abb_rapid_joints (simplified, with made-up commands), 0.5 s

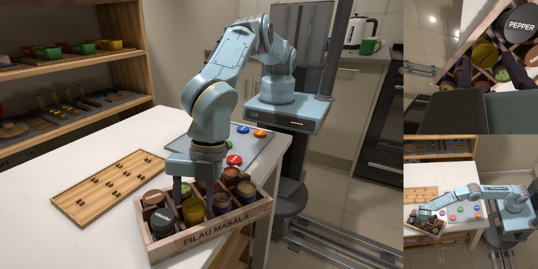R joints -3 67 12 45 -27 65 -31, 801 106 81, 23 9 -97, 41 -91 2, 51. Torso joints 460. Base. Camera 1078 299 400, -72 -52 -46, -56 82 -3
MoveAbsJ [-3.3,66.7,11.7,44.8,-26.6,64.9,-31.2], v10, fine, tool0;
g_MoveTo 51.3;
Set_torso [459.6];
Set_base [0.0,0.0,0.0];

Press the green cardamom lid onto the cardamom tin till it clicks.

MoveAbsJ [1.1,51.2,12.6,76.4,-22.7,48.2,-24.4], v300, fine, tool0;
g_MoveTo 54.3;
